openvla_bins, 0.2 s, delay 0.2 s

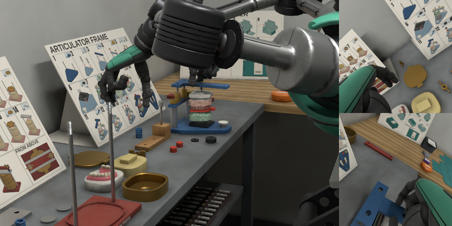R 76 -77 1592, -11 94 33, 41 -26 88, 13, tips 17 27 107, 17 65 108, 6 45 63, -10 43 55, -22 42 50. L -94 -30 1251, 1 96 27, 92 10 -38, 73, tips 15 -3 125, 24 -91 126, 6 -91 125, -10 -40 66, -22 -39 60. Base. Camera 479, -1 -96 -27

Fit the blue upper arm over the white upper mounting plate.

128 132 128 128 128 128 0 128 128 128 128 128 128 128 128 128 128 128 128 128 128 128 128 128 128 128 128 128 195 128 128 128 128 128 128 128 128 128 128 128 128 128 128 128 128 128 128
